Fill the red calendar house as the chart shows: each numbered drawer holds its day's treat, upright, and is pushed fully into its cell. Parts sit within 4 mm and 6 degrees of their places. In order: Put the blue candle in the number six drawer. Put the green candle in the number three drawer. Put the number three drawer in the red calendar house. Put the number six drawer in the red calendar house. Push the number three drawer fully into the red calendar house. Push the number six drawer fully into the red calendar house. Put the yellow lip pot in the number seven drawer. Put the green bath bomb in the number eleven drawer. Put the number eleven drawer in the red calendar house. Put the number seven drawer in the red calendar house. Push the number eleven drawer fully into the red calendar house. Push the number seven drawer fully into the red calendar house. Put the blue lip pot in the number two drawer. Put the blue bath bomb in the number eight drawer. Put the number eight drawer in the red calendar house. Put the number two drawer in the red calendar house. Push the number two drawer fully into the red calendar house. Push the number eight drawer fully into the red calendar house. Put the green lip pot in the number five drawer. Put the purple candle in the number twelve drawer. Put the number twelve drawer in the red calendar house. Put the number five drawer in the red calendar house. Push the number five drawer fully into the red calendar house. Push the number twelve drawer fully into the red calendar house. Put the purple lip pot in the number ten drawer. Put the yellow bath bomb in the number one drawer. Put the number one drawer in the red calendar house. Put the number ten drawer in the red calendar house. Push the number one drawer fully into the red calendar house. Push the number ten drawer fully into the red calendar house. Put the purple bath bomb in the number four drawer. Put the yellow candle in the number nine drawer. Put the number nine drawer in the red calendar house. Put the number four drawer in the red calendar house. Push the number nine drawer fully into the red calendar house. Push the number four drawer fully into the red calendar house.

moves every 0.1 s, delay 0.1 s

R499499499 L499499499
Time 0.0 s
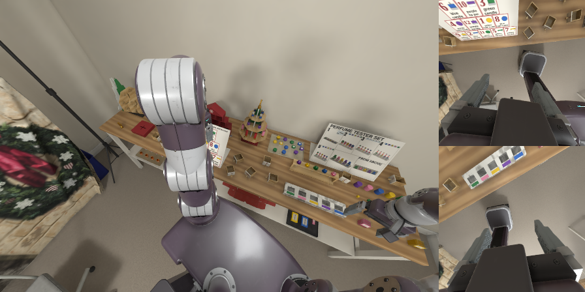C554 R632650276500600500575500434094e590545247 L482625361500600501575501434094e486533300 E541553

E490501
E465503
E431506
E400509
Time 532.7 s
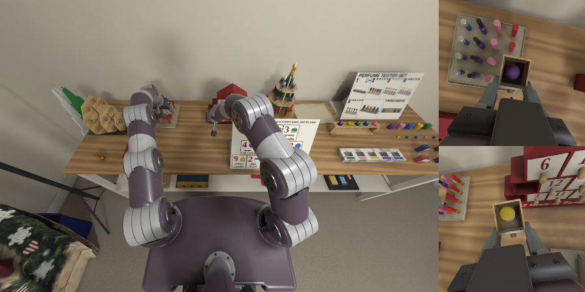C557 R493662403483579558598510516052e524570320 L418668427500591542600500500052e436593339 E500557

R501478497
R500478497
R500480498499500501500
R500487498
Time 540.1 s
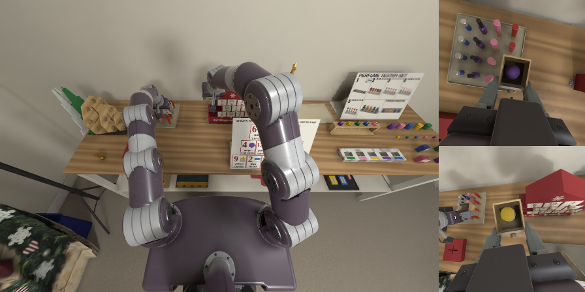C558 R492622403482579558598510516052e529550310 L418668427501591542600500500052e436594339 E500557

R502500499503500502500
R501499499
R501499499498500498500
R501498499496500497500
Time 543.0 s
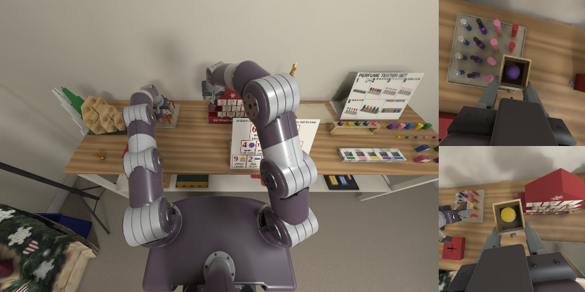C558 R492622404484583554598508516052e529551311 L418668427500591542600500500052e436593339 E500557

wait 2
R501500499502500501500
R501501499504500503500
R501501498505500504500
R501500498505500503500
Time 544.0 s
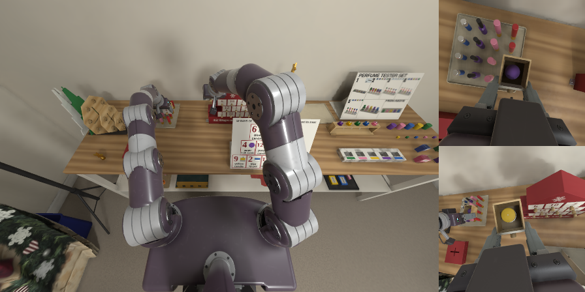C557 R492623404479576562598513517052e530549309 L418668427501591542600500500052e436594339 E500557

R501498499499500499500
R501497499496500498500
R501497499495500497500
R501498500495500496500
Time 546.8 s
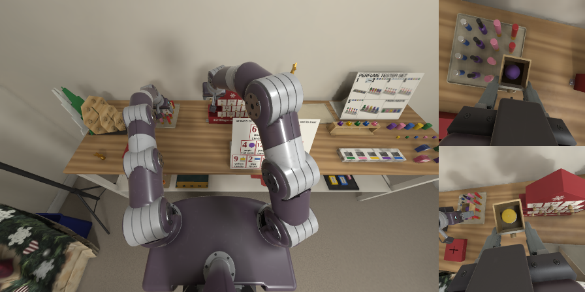C558 R492622404482580557598510516052e529550310 L418668427500591542600500500052e436594339 E500557

R501498499497500498500
hold
hold
hold
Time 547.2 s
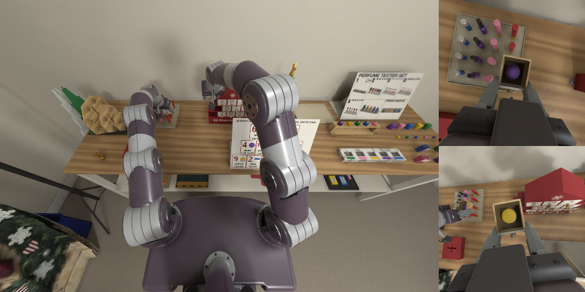C558 R492622404484583554598508516052e528551312 L418668427500591542600500500052e436593339 E500557

hold
R501499498503500502500
R502500498505500503500
R502500498505500504500
R502500498505500504500
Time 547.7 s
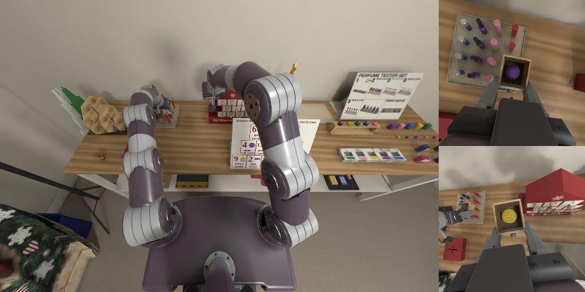C558 R493622404482580557598510516052e529550310 L418668427501591542600500500052e436594339 E500557

R502500498505500504500
R501500498505500504500
hold
R501499499
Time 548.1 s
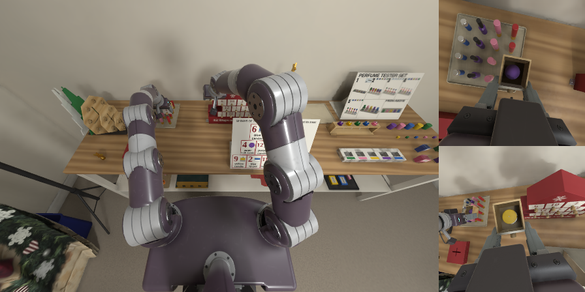C557 R493622403478575563597515517052e530549309 L418668427500591542600500500052e436594339 E500557

R501499499498500498500
R501498499496500497500
R501497499496500497500
R501497499495500497500
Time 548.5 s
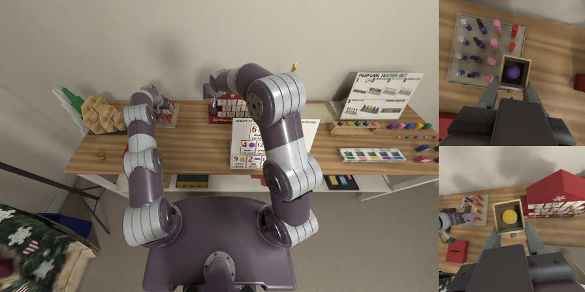C557 R493622404480578560598512517052e530549309 L418668427500591542600500500052e436594339 E500557

R501498499495500496500
R501497499496500496500
R501498499498500498500
hold
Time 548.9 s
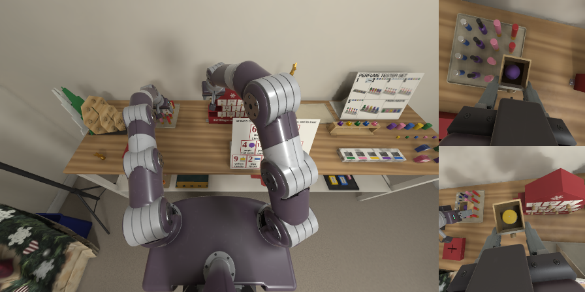C558 R493621404484582555598508516052e529551311 L418668427500591542600500500052e436593339 E500557

hold
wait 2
R501504499498500499500
R502509499496500497500
R502512500495500497500
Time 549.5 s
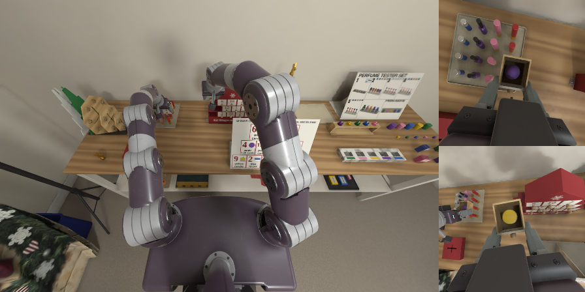C557 R493622404484583554598508516052e528551312 L418668427500591542600500500052e436594339 E500557

R502512499496500497500
R502512499496500497500
R502512499496500497500
R502514499496500497500
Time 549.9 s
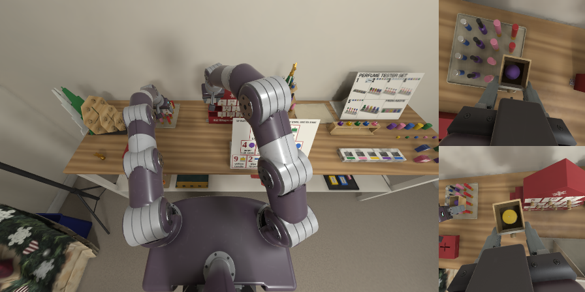C558 R493628404488587548599505516052e527555315 L418668427500591542600500500052e436593339 E500557

R502516499496500497500
R502519499497500497500
R502521499498500498500
R501522499
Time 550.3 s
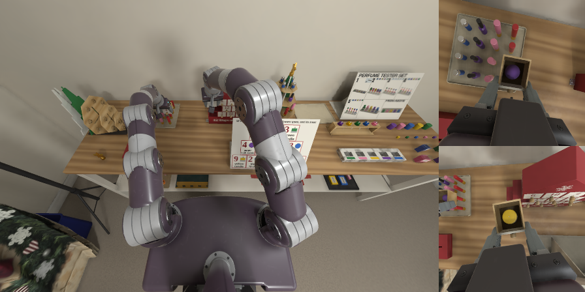C558 R493635404493590542599501515052e525559319 L418668427500591542600500500052e436593339 E500557

R501522498
R501522498500500500500
R501522499
R501522499
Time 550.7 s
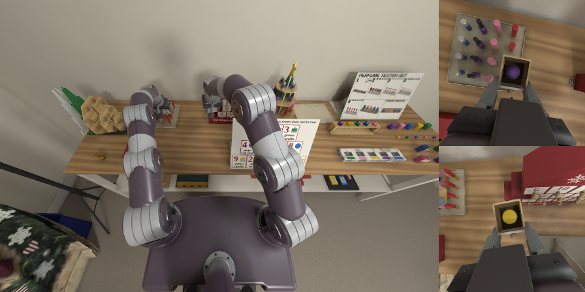C558 R493643404493591542599500515052e524563321 L418668427500591542600500500052e436593339 E500557

R501522499
R501521498
R501522498
R501522499
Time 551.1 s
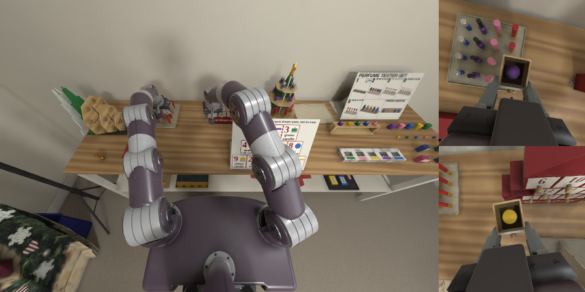C558 R493655404494591541599500515052e522568324 L418668427500591542600500500052e436593339 E500557

R501522499
R501522499
R501521499
R501521500
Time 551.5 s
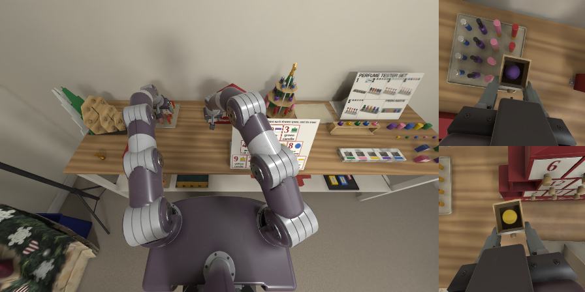C558 R493664404493591541599500515052e521573326 L418668427500591542600500500052e436593339 E500557

R501520502
R501518505
R501514507
R501507505
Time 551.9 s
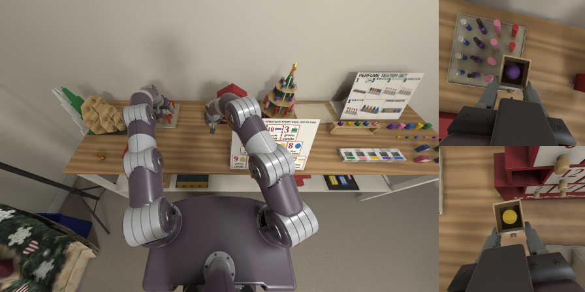C558 R493672405494591541599500515052e520579329 L418668427500591542600500500052e436593339 E500557

hold
hold
hold
hold
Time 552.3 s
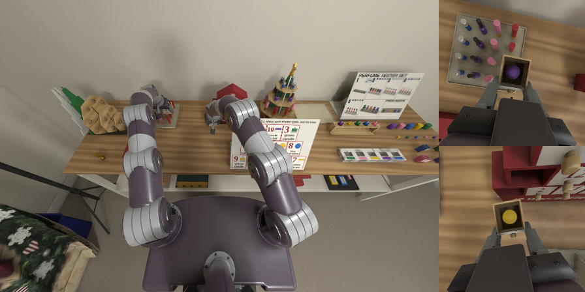C558 R493676407493591542599500515052e520582330 L418668427500591542600500500052e436593339 E500557

hold
R502500502504501501500
R503501504507501501500
R504502505509501501500
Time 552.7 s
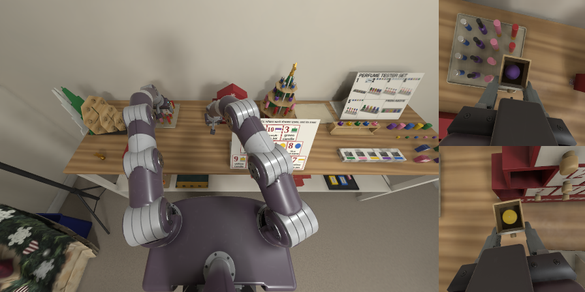C558 R494676408493589545599500514052e520582330 L418668427501591542600500500052e436593339 E500557

R503501505508501502500
R501501505
R501499506
R501499504
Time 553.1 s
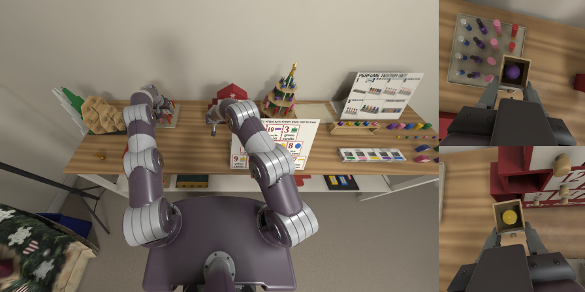C557 R494677410492585552599501514052e520582330 L418668427500591542600500500052e436593339 E500557

hold
R503500499
R504501500500501500500
R504502501498503500500
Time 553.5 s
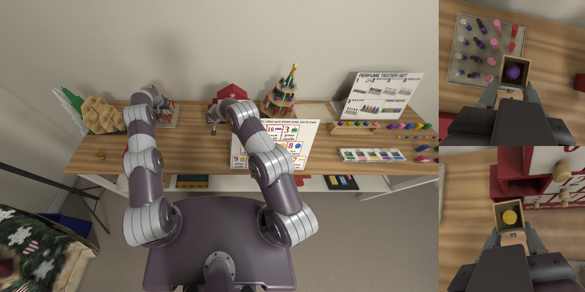C558 R495677411492585552599501513052e521583331 L418668427500591542600500500052e436593339 E500557

R501500502496505499500
R499498503494507499500
R498496503494508500500
R498496504495506500500
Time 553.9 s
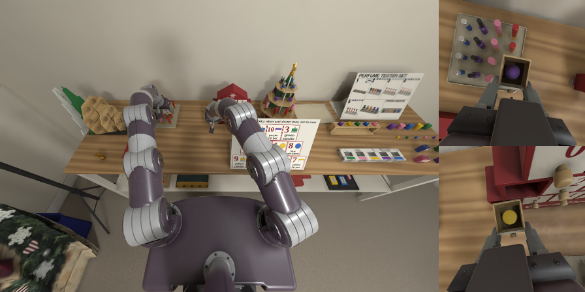C557 R495677413497589546600500506052e520586332 L418668427501591542600500500052e436593339 E500557

R498496505496505500500
R498496504
hold
hold
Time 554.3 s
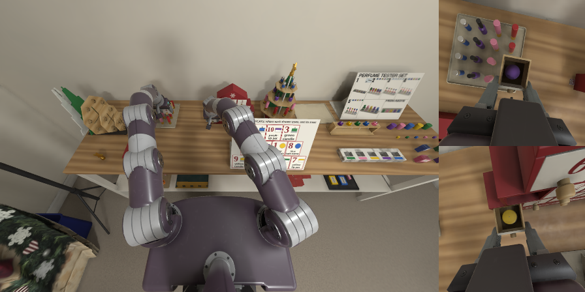C558 R493676415500591542600500500052e518590333 L418668427500591542600500500052e436593339 E500557

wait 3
R501498498
hold
hold
R501498505
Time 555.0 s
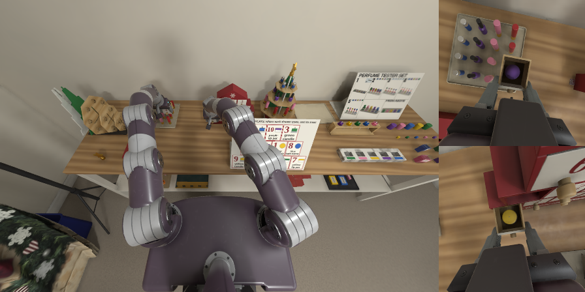C558 R493676414500591542600500500052e518590333 L418668427500591542600500500052e436593339 E500557

R501498511
R501497515
R501497515
R501497509
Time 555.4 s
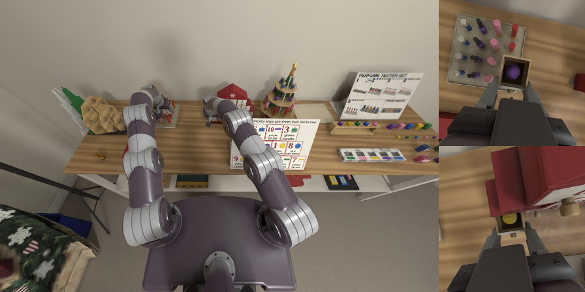C558 R493676419500591541600500500052e519595335 L418668427500591542600500500052e436593339 E500557

R501497503502500501515
R501497499502500501510
hold
R501500498
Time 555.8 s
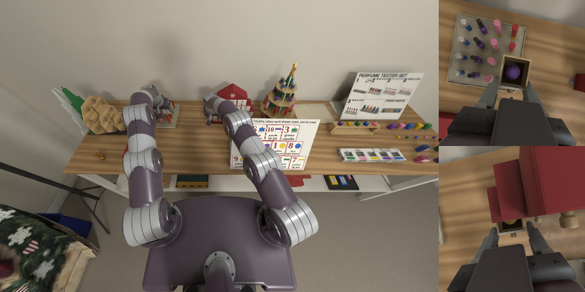C558 R493675421499590543600501500062e519598336 L418667427500591542600500500052e436593339 E500557

R501500497
R501500489500500499500
R501500481
R501499483
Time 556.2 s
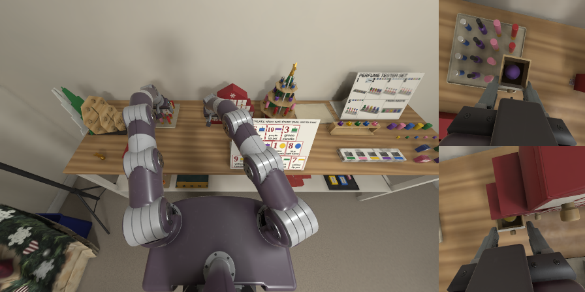C558 R493676418500590543600501500062e519596335 L418668427500591542600500500052e436593339 E500557

R502499492
hold
hold
hold
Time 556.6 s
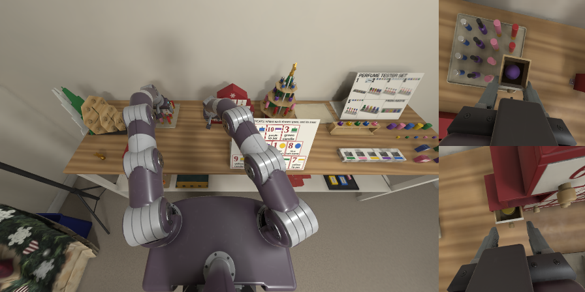C558 R493676416500590543600500500062e518591334 L418668427500591542600500500052e436593339 E500557

R501498498500500500468
hold
hold
hold
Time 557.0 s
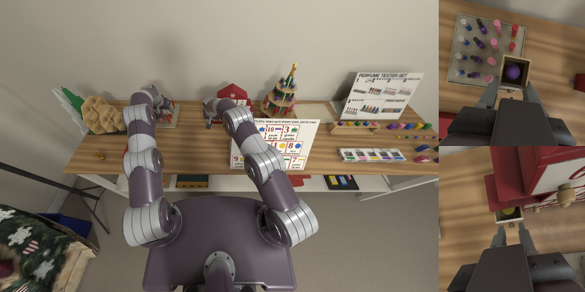C558 R493676416500590543600500500030e518591334 L418668427500591542600500500052e436593339 E500557

R501499500
R501499504
R501499508
R501499510
R501499511
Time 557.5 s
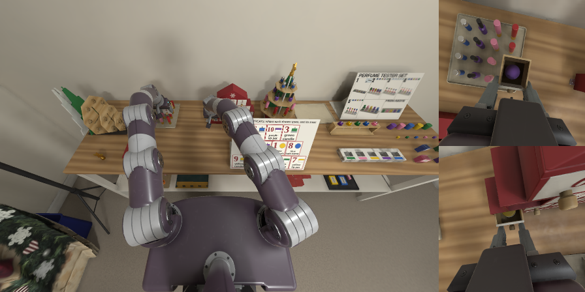C558 R493676418500591542600500500030e518594335 L418668427500591542600500500052e436593339 E500557

R501499511
R501499509
R501499505
hold
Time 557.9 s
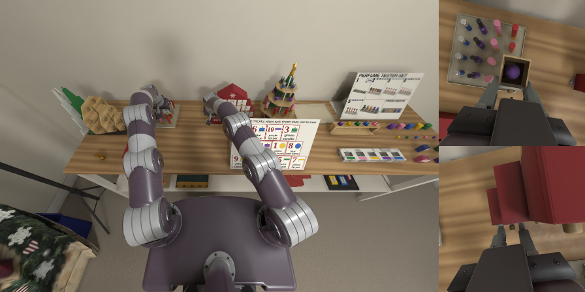C558 R493676422500591542600500500030e519602336 L418668427500591542600500500052e436593339 E500557

hold
hold
R501499500
R501499502
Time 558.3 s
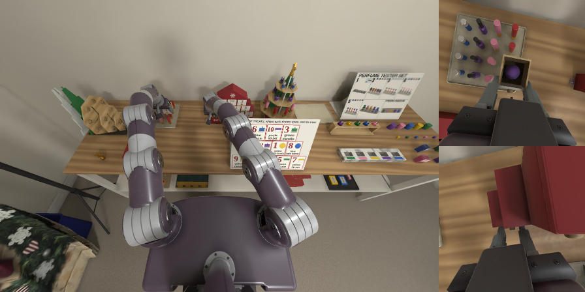C558 R493676423500591543600500500030e519603337 L418668427500591542600500500052e436593339 E500557

hold
hold
hold
R502497492 L512494494
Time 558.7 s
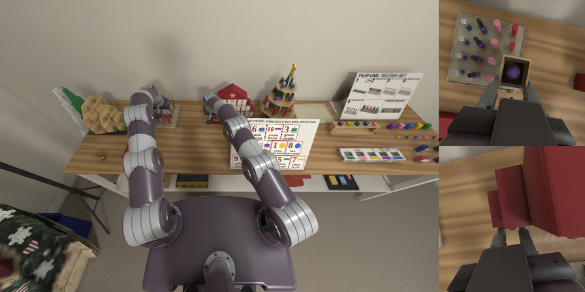C557 R493676424500591542600500500030e519606337 L418667427500591542600500500052e436594339 E500557

R502492483 L524488488
R503475482 L533486483500501500500
R503455488 L536487480
R503445494 L536489480499501500500
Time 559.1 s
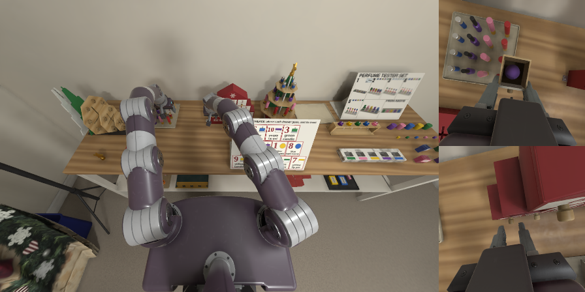C558 R493675419500590543600500500030e519592334 L424665424500591542600500500052e440583336 E500557

R505444496 L536490482
R513445492 L537491482500501500500
R523450486 L537491482500502500500
R533457480 L537490481
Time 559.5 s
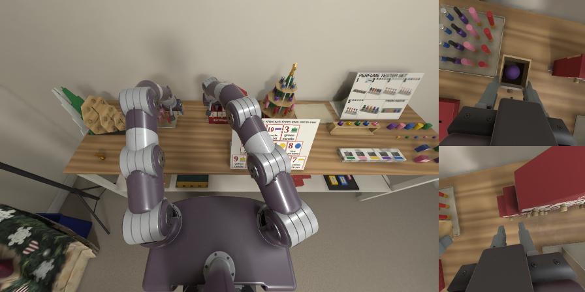C558 R496650417500590543600500500030e522577330 L441661416501591542600500498052e448572332 E500557

R541465475 L537489482
R546473472 L536490482500501500500
R548477472 L536491482
R548479471 L537490483500501500500
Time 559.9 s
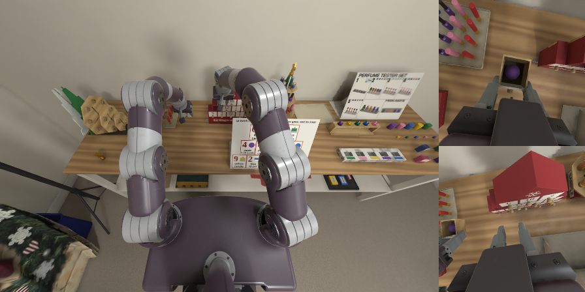C557 R510635408499590544600501500030e531558320 L456657409501591542600500497052e456564328 E500557

R547479471 L537491483499501500500
R548480471 L537491484500502500500
R548481471 L538492486500502500500
R548485469 L538495493500503500500
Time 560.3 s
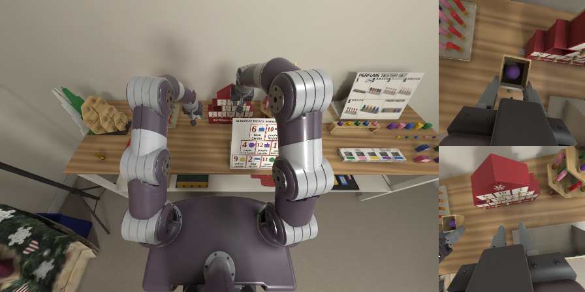C557 R530627397499590544600501500030e542546308 L471654403502591542600500495052e464559323 E500557

R548489468 L539498499500503500500
R547495466 L539502506500504500500
R546499465 L537504510501504500500
R545503464 L531512510501504499500
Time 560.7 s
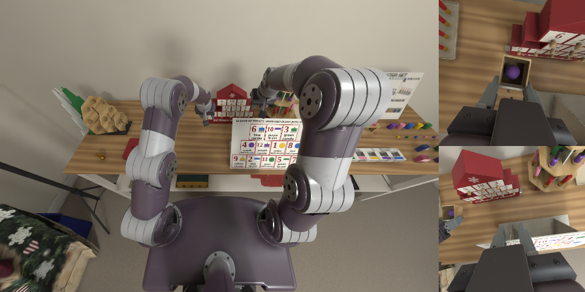C557 R549622384499590544600501500030e550539296 L487653403503591542600501491052e472560323 E500557

R543505464 L523519509501503499500
R536509469 L512523509
R528511477 L503520510
R515508486e505498499 L499512507
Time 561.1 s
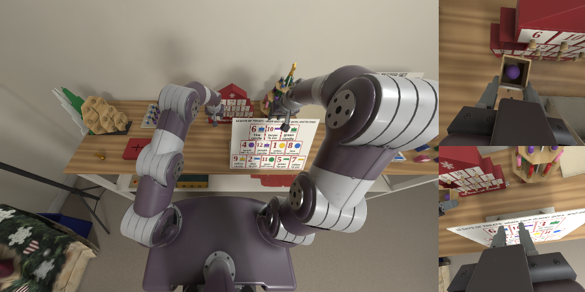C557 R567624370499590544600501500030e554536286 L497660407505591542599501487052e477568328 E500557

R505502495e502498502
Re501499502
R500499498500500500500
L499499499
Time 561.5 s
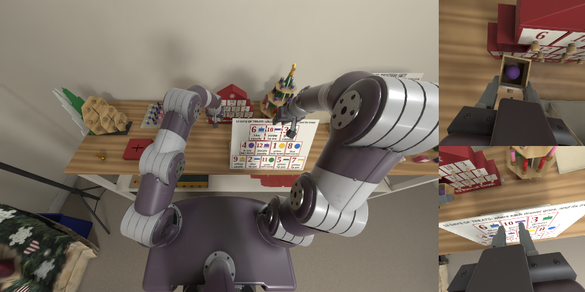C557 R571628367500590543600501500030e556536285 L498664409505590543599500487052e477572330 E500557

hold
R499499500
hold
R499499499
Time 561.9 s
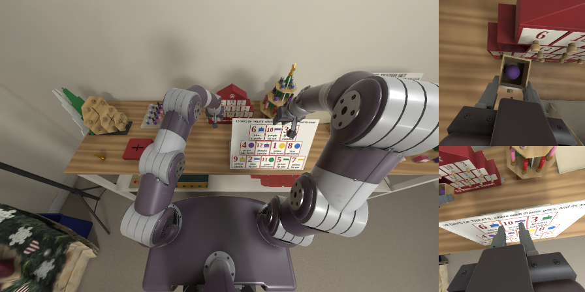C557 R571627367499590543600501500030e556536286 L498664409505590543599501487052e477572330 E500557

hold
hold
R498500499
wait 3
L500499499501500503500
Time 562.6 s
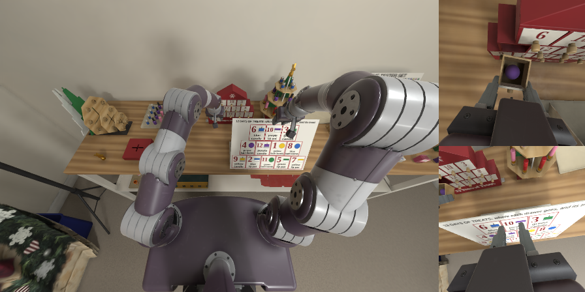C557 R571628367499590543600501500030e556536286 L498664409505590543599501487052e477572330 E500557

L500499499502500506500
L500499498503500507500
L501499498504500507500
L501499498504500507500
